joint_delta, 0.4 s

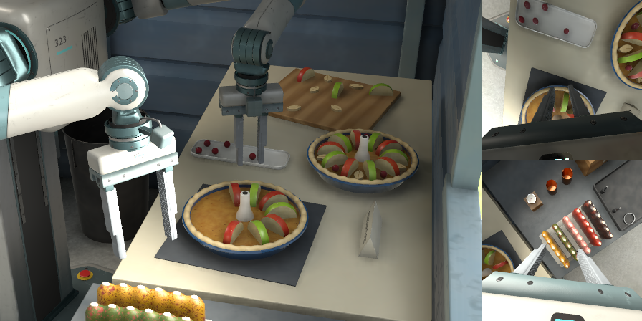R joints 117 65 -102 105 -86 95 -112, 577 -454 219, 15 -9 -99, -50 -87 0, 80. L joints 103 22 -102 110 -81 80 31, 532 43 101, 0 0 -100, 81 58 0, 34. Torso joints 634. Base. Camera 1140 -1304 958, -37 78 -51, 90 43 1

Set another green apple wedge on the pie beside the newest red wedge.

R500501500500499500499500 L503651484560484512359500 B500500500
